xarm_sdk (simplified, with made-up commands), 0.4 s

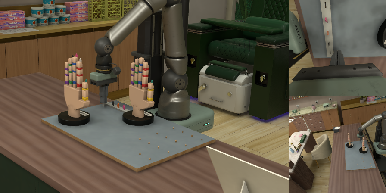R -48 -337 44, 0 0 -100, 5 -100 0, 1. Base. Camera 1435 -1541 670, -68 66 -30, 69 72 3
arm.set_servo_cartesian([-47.7, -337.1, 44.3, 179.9, 0.0, 2.7])
arm.set_gripper_position(10)
base.move(0.0, 0.0, 0.0)

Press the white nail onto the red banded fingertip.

arm.set_servo_cartesian([-47.7, -337.1, 53.3, 179.9, 0.0, 2.7])
arm.set_gripper_position(0)
